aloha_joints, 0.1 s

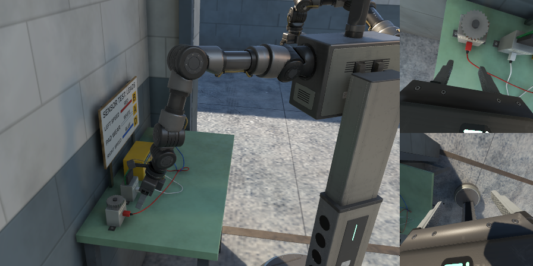R joints 121 11 -110 87 -78 31 164, 548 -109 436, 0 0 -100, 0 -100 0, 110. L joints 22 102 -120 90 21 -8 -34, 53 792 108, 19 33 -92, 87 -50 0, 59. Torso joints 917. Camera -951 980 869, 83 -33 -44, -36 -93 3
[0.381, 1.777, -2.099, 1.572, 0.358, -0.135, -0.590, 0.54, 2.110, 0.191, -1.924, 1.524, -1.358, 0.540, 2.868, 1.00, 0.917]

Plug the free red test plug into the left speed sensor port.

[0.341, 1.907, -2.050, 1.733, 0.313, -0.110, -0.650, 0.57, 2.110, 0.191, -1.925, 1.523, -1.358, 0.540, 2.866, 1.00, 0.917]
